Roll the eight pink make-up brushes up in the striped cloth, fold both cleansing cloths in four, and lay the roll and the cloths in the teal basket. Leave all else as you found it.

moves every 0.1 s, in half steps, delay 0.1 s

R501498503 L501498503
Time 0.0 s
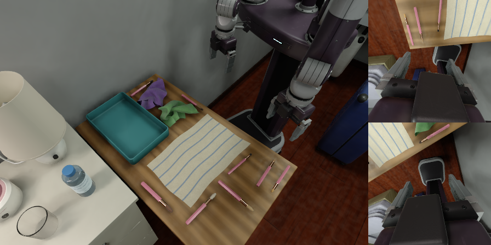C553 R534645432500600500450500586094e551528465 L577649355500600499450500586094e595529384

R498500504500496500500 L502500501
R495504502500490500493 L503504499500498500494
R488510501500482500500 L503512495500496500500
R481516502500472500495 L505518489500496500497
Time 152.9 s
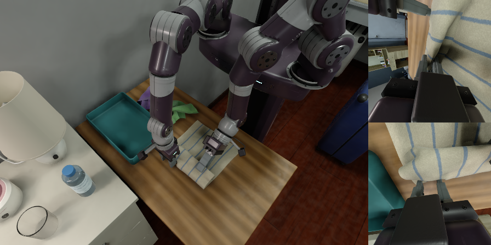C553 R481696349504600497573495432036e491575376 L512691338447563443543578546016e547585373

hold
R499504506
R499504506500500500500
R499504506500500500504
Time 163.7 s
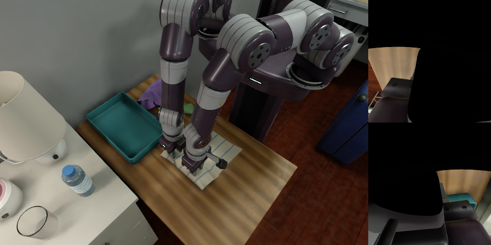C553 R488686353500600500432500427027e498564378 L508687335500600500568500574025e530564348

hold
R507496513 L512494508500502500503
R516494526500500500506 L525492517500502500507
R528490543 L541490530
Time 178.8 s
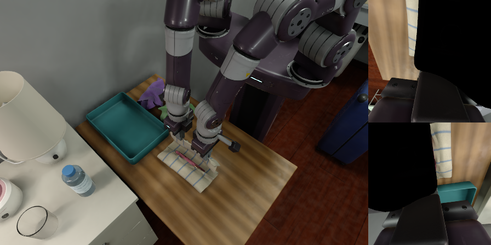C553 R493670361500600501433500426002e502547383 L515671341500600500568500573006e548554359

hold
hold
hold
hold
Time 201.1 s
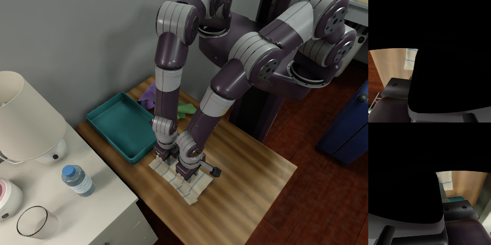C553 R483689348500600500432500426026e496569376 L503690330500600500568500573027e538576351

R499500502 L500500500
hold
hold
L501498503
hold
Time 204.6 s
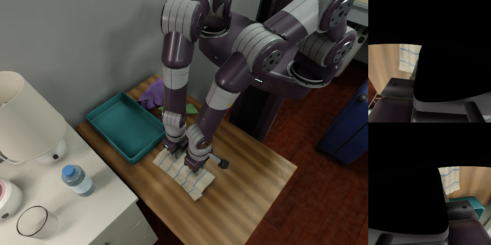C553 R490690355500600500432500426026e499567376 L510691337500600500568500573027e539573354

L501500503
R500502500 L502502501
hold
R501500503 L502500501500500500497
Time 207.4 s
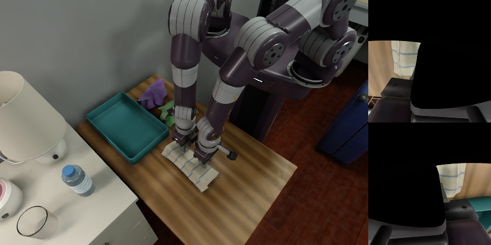C553 R498693364500600500432500426026e503567376 L518694347500600500568500573026e541571358

R509500509 L509500509
R509502509 L507500508
R508500511 L507500508
R508500511 L507500508
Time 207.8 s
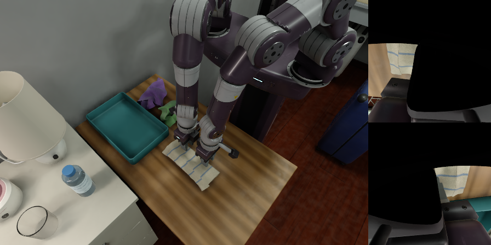C553 R500693366500600499432499426026e504567376 L520694348500600500568500573026e541571359

L505498507
L503498504
hold
hold
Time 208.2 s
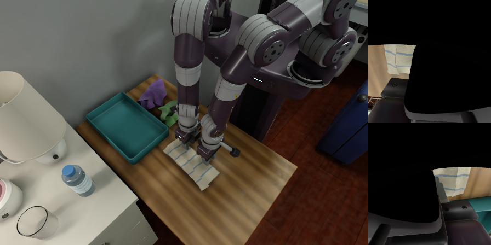C553 R501693366500600500432499426026e504567376 L520694349500600500568500573026e541571359

hold
R501492503 L502490501
R501484503501500498504 L501480498500500500504
R495472502 L502470492
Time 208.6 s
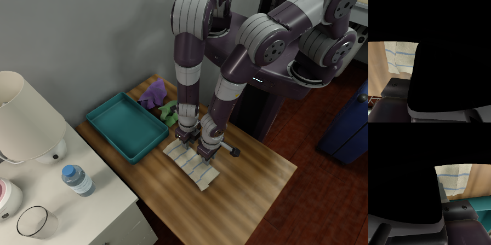C553 R500691366500600500432500426030e504565377 L520692349500600500568500573030e542569359

R485466504501500498504 L505466482500500500504
R472472506 L509472469
R462482505500500500505 L512482459498500499504
R458488508 L512488454
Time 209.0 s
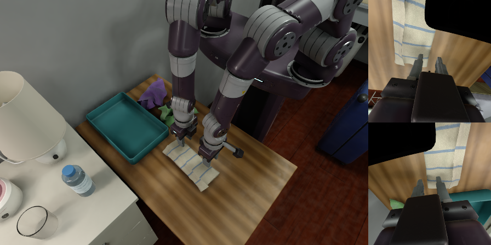C553 R494685367500600500432500426039e500560379 L522686341500600500568500573038e545564356

R456488507 L514490455500500500503
R459498511 L513500457
R463510511500500500503 L511510461
R473514509 L508514471
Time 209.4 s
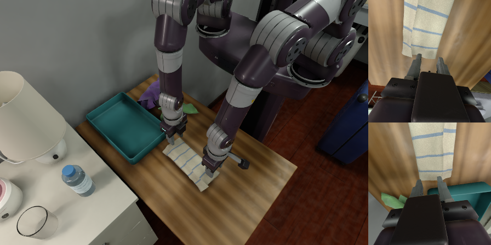C553 R485686369501600500432501426042e493561382 L524687332500600501568500573041e547565350

R483512507 L507510481
R493506505 L504506491
hold
hold
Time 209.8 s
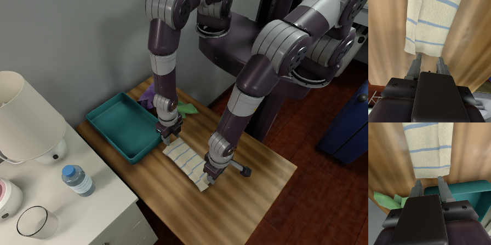C553 R483688370501600500432501426042e490562383 L525689330500600500568500573041e548567348

hold
R508508497 L496508509
R515518492499502502500 L490518515
R517524493 L488524514
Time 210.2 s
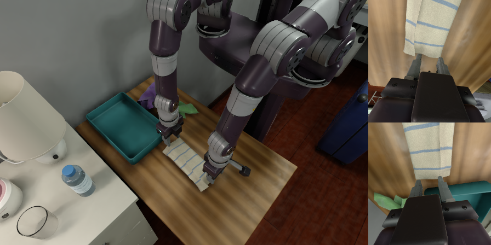C553 R485690369500600500432500427042e492564381 L524691332500600500568500573041e546569349

R513524496 L490522511
R508514497 L496514509
hold
R502498501500500500497 L501498503500500500497
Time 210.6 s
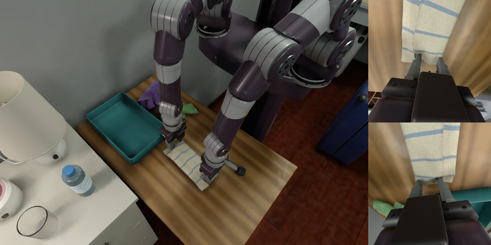C553 R487693368500600500432500427042e493567380 L522694333500600500568500573041e545572349

L502498501500500500496
hold
L502498501500498500503
hold
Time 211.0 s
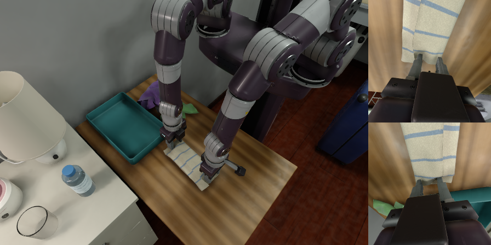C553 R487693368500600500432500427039e493567380 L522694333500600500568500574040e545572349

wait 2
R501500503 L499500502
hold
R499502502 L502502501
R501504503 L502504501
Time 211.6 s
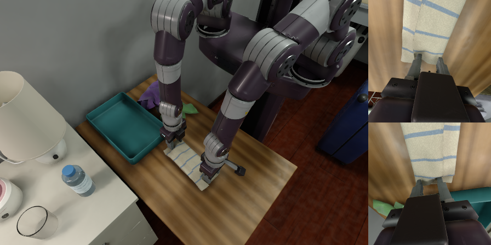C553 R487693368500600500432500427039e493568380 L522694333500600500567500574040e544572349

R502504501 L502504501
R502504501 L501504503
R501504503 L501506503498502499500
R501504503 L502506501
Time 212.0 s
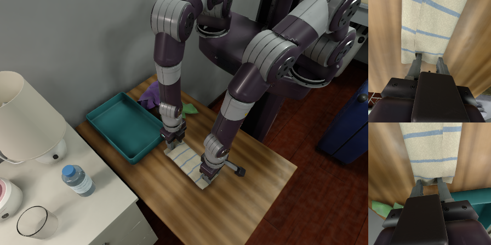C553 R487695368500600500432500427039e493569380 L522696333501600500568500574040e544574349

R501504503 L502504501
R501504503 L502504501
R501504503500498500500 L502504501
R502498501500500500500 L502498501
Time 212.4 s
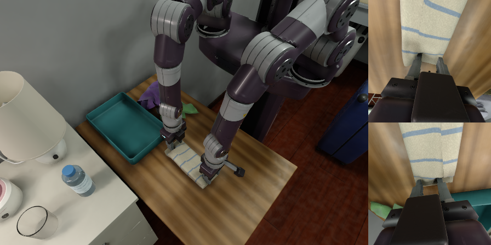C553 R487696368500600500432500427039e492570379 L522697333500600499568500573040e544574349

hold
hold
hold
hold
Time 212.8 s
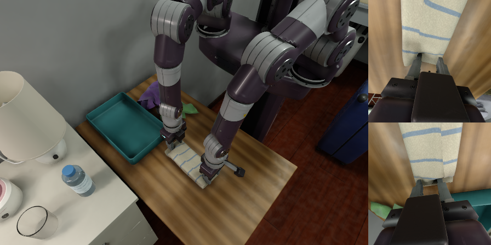C553 R487695368500600500432500427039e493570379 L522696333501600499568500573040e544574349

hold
hold
hold
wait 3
R499490502500498500500 L500490500
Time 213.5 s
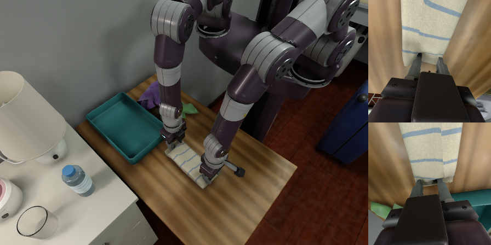C553 R487695368500600500432500427039e493570379 L523696333501600499568500573040e544574349

R499482502500498500495 L500480500501500503492
R500470500 L499470502
R499462497500500500494 L496464500
R497466483 L479468496
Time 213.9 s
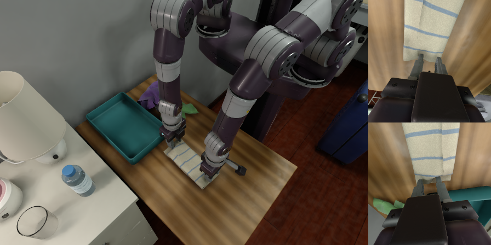C553 R486690368500600500432500426031e493564381 L522691333499600500568501573032e545569349

R496478469500500500495 L466478496500500500493
R496484460 L458484495
R496486460500500500495 L456486494503500499495
R496490460 L456488494
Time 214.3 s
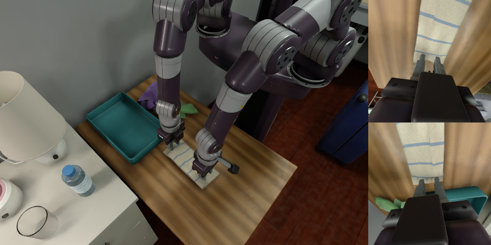C553 R485686360500600500432500426021e495562380 L513687331500600500568500573020e542569350

R496494460499500502497 L459494493500500500497
R496502460 L460502491
R494508463 L461508489499500502500
R495508470 L469508491
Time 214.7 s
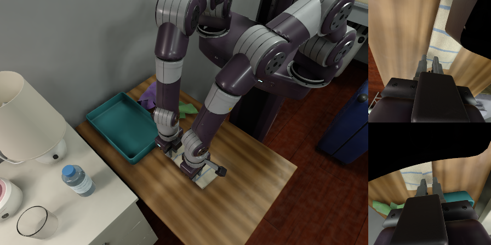C553 R484686350499600500432500426018e496566378 L503688329500600500568500573017e538573350

R496504480 L480504495
R500502491 L492500498
hold
R501498503 L501498503
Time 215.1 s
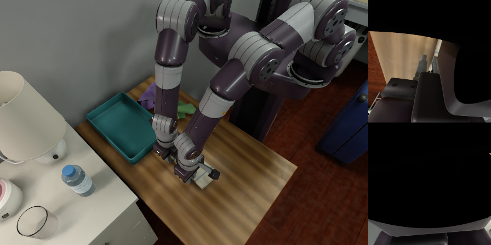C553 R483687348499600500432500426018e496568377 L502688328500600500568500573017e537574350

hold
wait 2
R504502504 L504502504
R507504508 L510506507
R508506511501500498500 L511506510
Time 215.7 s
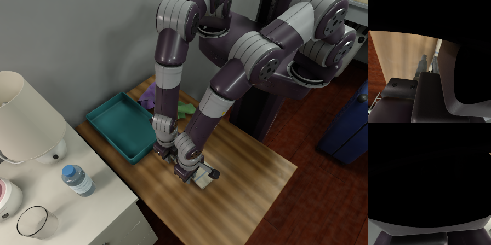C553 R484688349499600500432500426018e496568377 L502689328499600500568500573017e537575350

R508506511 L509506509
R505504507 L506502505498500499500
hold
L501498503
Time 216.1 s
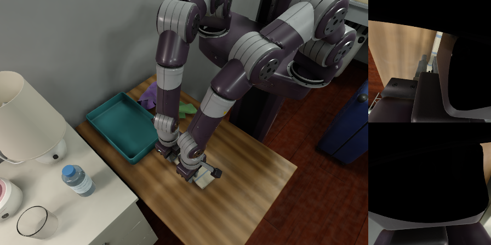C553 R485689350500600500432500426018e496568377 L503690330500600500568500573017e537575350

hold
hold
R502500501
L502500501
R501502503 L502502501
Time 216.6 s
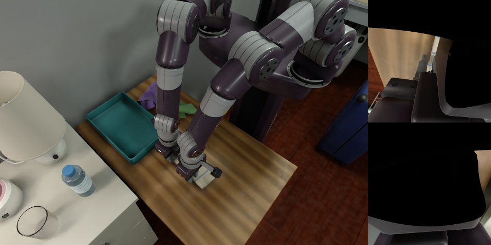C553 R485689350500600500432500426018e496569377 L503690330500600500568500573017e537575350

R501504503 L501504503
R502504501 L501504503
R502502501 L501504503
R502502501 L502504501
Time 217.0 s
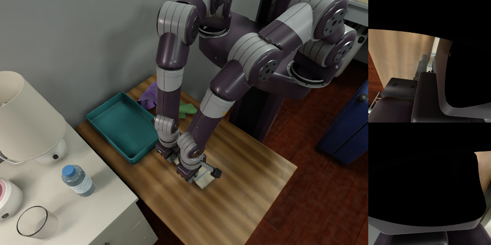C553 R485690350500600500432501426018e496570377 L503691330500600500568500573017e537576350

R502498501 L502498501
hold
hold
hold
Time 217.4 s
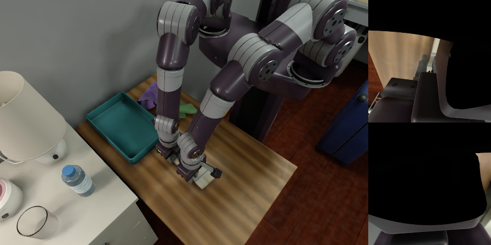C553 R485690350500600500432500426018e496570377 L503691330500600500568500573017e537576350

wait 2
R499498502 L500498500
R498500499 L498498499
R496500496497502501500 L495498497503500499500
R494500495 L494498495
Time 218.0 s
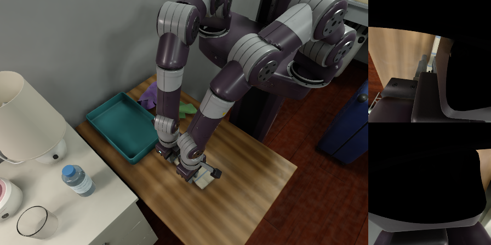C553 R485690350500600500432500426018e496570377 L503691330500600500568500573017e537576350

R492500494 L493500492
R492500494 L495502493
R494500495 L494500495
R495502493 L494500495
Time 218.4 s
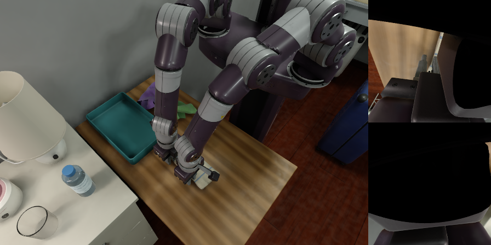C553 R483691348500600499432500427018e495571377 L501692328500600501568499573017e536578349

R495504493 L496504496
R496504496 L496504496
R497504496 L494504495
R497506496 L496506496
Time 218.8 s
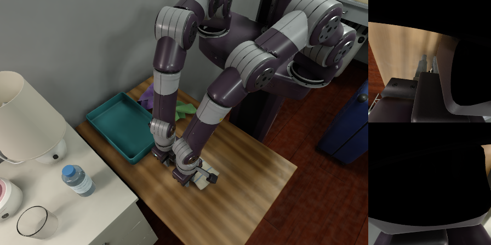C553 R481692346500600499432500427018e495573376 L500693326501600501568499573017e536580348

R497508496 L499508497
R498508499 L498508499
R498508499 L498508499
R498508499 L498508499
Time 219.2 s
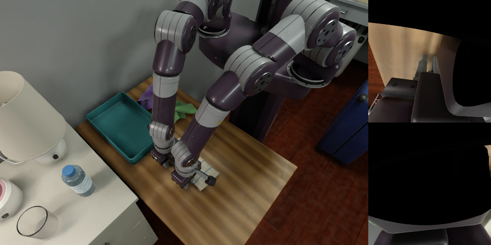C553 R481694346500600499432500427018e494575376 L499695326501600501568499573017e535582348

R500506500 L500506500
R502504501 L502504501
hold
hold
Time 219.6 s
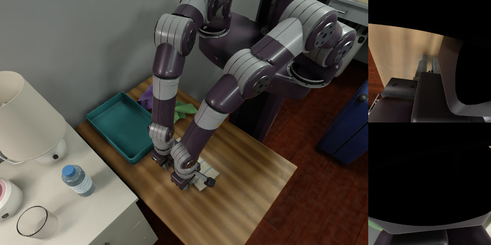C553 R481695345500600499432500427018e494577376 L499696325500600501568499573017e535583348

hold
hold
R498492499 L498490499499500502503
R496482498502500501508 L496482498497500501508
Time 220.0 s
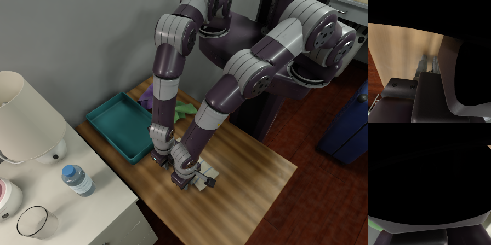C553 R481695345500600499432500427018e494576376 L499696325500600501568499573018e535583348

R497470496 L499470497
R497460496500498500509 L501462498500500500508
R500456500500498500500 L503456499
R503458504500500500505 L509460504500500500506
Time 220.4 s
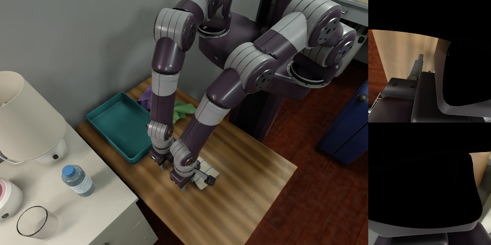C553 R480688344500600500432500426034e494570377 L498690324500600500568500573033e536577348

R512466513 L515468514
R521476522502500501504 L522478522500500500503
R526486529 L527486527
R528492530 L529492530
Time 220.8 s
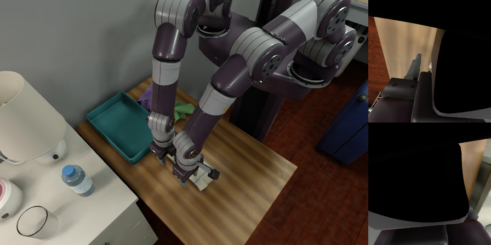C553 R483682347499600500432500426043e497563378 L502684327499600500568501573042e539570350

R523494525 L523496525
R513496518 L516498517
R506498510501500498500
L503498504500500500503
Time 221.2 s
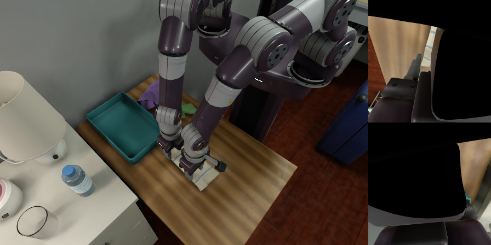C553 R486682352499600500432500427043e498561379 L506683332499600500568501573042e540567352

hold
hold
hold
hold
R504514502 L501512503501500498500
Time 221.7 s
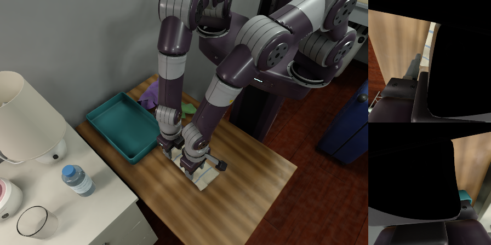C553 R487682352500600501432500427043e498561379 L506683332499600500568501573045e540567352

R506528505498500499500 L503526504
R506534505 L504532502
R504530504 L504528502
R504518504 L503516504498500499500
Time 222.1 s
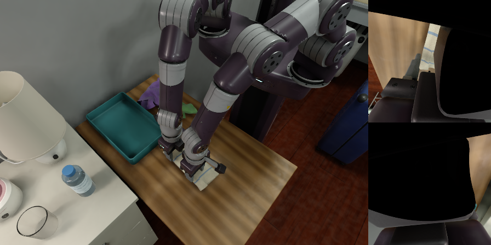C553 R487688353500600500432501426043e497567377 L507690332500600500568500573045e538572351

hold
hold
hold
hold
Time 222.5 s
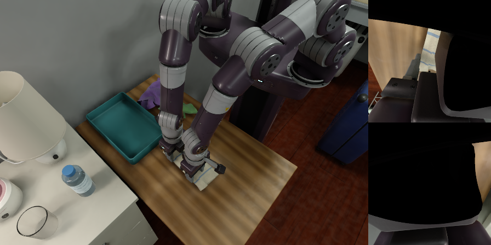C553 R488689353500600500432500427043e498567377 L507690333501600500568500573045e538573352

R502500501 L500500500
hold
R501500503 L502500501
R501500503 L502500501
R502502501
